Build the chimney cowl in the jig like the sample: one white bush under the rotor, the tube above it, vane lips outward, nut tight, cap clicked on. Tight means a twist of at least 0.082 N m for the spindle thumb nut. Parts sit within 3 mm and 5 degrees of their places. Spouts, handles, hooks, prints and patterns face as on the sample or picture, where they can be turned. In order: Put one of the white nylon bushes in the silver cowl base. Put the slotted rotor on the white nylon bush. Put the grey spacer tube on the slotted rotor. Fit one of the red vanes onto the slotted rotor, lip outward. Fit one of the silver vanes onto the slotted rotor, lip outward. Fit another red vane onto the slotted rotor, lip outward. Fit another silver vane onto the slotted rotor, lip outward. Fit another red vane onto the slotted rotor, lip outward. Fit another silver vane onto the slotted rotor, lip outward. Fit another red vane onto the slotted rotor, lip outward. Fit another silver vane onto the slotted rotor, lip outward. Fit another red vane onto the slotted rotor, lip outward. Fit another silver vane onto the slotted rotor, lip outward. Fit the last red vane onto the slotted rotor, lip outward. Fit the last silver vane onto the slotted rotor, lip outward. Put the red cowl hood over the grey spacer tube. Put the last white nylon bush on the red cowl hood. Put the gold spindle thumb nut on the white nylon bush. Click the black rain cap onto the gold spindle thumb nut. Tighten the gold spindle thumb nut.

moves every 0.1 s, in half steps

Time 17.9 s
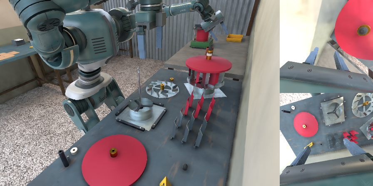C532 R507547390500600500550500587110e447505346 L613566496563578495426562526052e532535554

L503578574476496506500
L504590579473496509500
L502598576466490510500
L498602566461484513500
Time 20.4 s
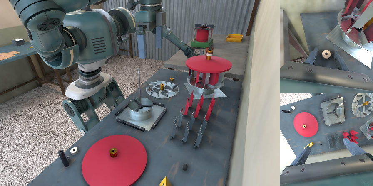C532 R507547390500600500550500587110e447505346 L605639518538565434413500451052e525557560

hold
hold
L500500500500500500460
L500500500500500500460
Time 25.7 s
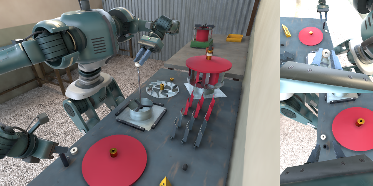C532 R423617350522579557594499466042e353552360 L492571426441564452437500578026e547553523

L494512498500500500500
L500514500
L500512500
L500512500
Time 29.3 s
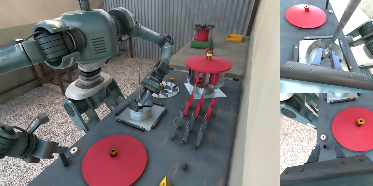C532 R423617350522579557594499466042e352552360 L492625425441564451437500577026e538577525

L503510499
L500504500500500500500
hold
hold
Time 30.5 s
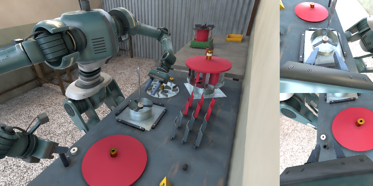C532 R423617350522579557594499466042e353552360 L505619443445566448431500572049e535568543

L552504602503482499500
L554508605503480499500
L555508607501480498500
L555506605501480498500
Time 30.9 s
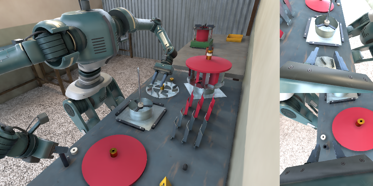C532 R423617350522579557594499466042e352552360 L517621466455567441421500561049e523555563

L552508602500482500500
L547518589500484500500
L537528570500488500500
L523532541500492500500
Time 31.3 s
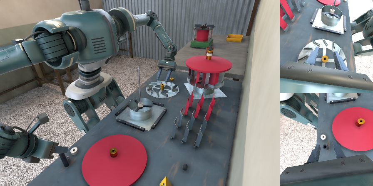C532 R423617350522579557594499466042e352552360 L527625484462566436414500552049e514545570

L507528516
L501518503
L500506500
hold
hold
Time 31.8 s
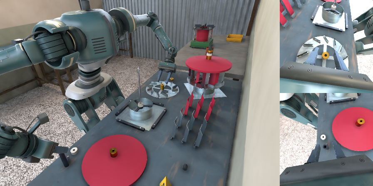C532 R423617350522579557594499466042e352552360 L527628485462566436414500551049e515546570

L500512500
L500524500
L500534500
L498536499
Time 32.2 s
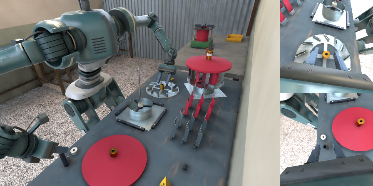C532 R423617350522579557594499466042e352552360 L527633485462566436414500551049e516548569

L497532501502500501500
L500524500
L502514501
hold
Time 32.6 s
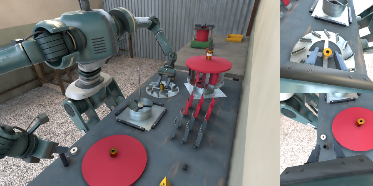C532 R423617350522579557594499466042e352552360 L527638485462567436414500551049e517551567

hold
L500500500500500500460
L500500500500500500460
L500500500500500500460
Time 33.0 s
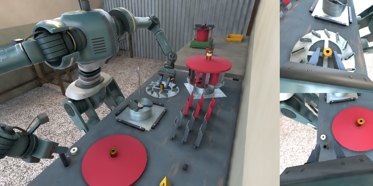C532 R423617350522579557594499466042e352552360 L527638485462567436414500551035e517551567

L500500500500500500465
hold
hold
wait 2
L500488500
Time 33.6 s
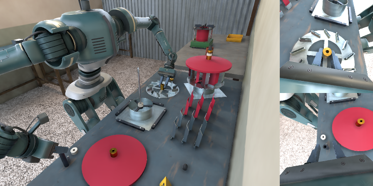C532 R423617350522579557594499466042e352552360 L527638485462567436414500551025e517551567

L499472497
L498448493500502500500
L495430485501506498500
L488416465501512498500
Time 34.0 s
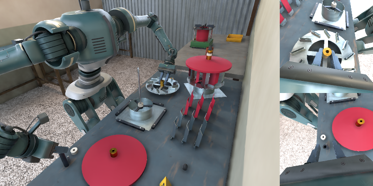C532 R423617350522579557594499466042e352552360 L526629484461568438415500553025e516547569

L481408443501518498500
L479404434501522498500
L479402432501524498500
L481400434503522499500e541518467
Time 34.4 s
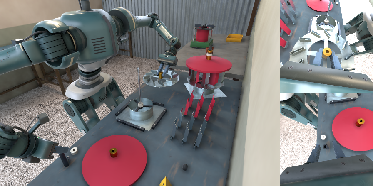C532 R423617350522579557594499466042e352552360 L522608471453570446425500566025e519548567

L484396436503520499500e549514457
L487396439500518500500e552510449
L487394441499518502500
L485392438501518503500
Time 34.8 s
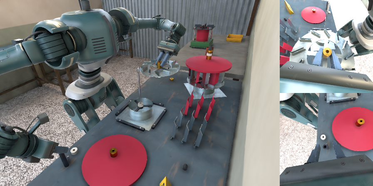C532 R423617350521579557594499466042e352552360 L519586457446571455435499576025e531551555

L482400435501520503500
L473412425499522504500
L464428415497524503500
L454458409497526503500
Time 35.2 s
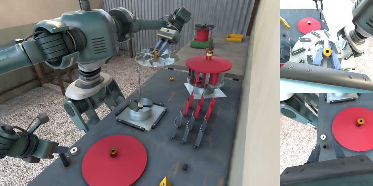C532 R423617350521579557594499466042e352552360 L513567441438570465449498586025e544551532

L447488411496526505500e531504383
L453506424494522504500e517504401
L464512443495516502500
L477516465497510503500
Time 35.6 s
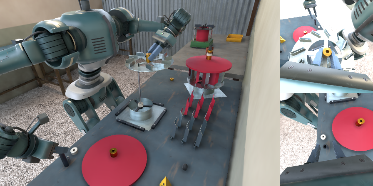C532 R423617350521579557594499466042e353552360 L503567425431568475465499594025e549552510

L488518480497506501500
L495510492497502501500
L499502497
hold
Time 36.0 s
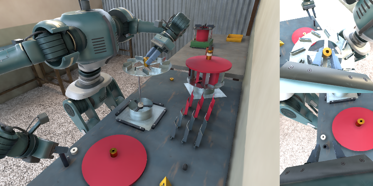C532 R423617350522579557594499466042e352552360 L501569422430567475467500594025e549554507

hold
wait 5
R497514503 L490498505
R493530506500502500500 L477498510
R491542507 L464498516
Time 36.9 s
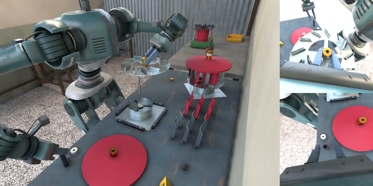C532 R423620351522579557594499465042e353552360 L499569423430567475467500594025e549554508

R493544508 L457500517
R494540504 L466504515
R497532501500500500460e511484483 L479506509
R500516500e511480483 L492508503
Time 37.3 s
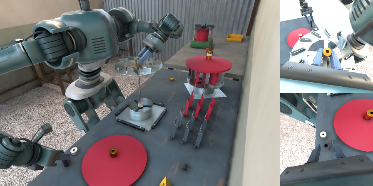C532 R422629352522579557594499465036e354550357 L492570426430567475467500594025e549555509

R500506500e506488491 L499512502
Re501494498 L500512500
L500510500
hold
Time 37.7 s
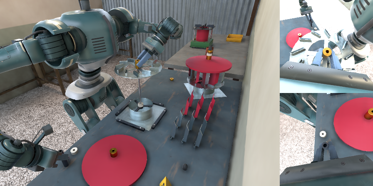C532 R422630352522579557594499465017e355548356 L491573426430567475467500594025e548556510

hold
L500498500
hold
L500500500
L500510500
L500524500
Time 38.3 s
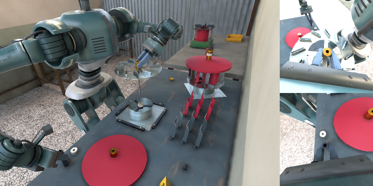C532 R422630352522579557594499465017e355548356 L491575426430567475467500594025e548557510

L501544503
L501562503
L502572501
L500576500
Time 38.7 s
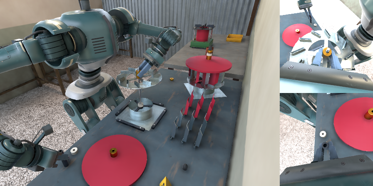C532 R422630352522579557594499465017e355548356 L491587426430567475467500594025e546563512

L500578500
L502576501e489528506
L502576501e490526505
L499576502
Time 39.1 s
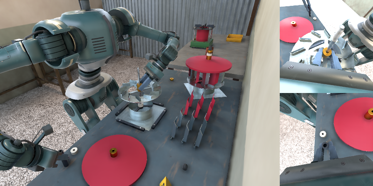C532 R422630352522579557594499465017e355548356 L491605426430567475467500594025e544570513

L499568502
L502556501
L502542501
L500530500
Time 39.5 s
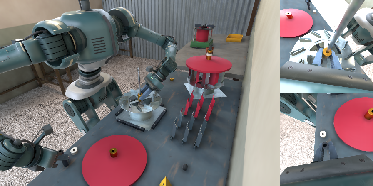C532 R422630352522579557594499465017e355548356 L491618426430567475467500594025e541576514

L500520500
L500516500500500500518
L500510500
hold
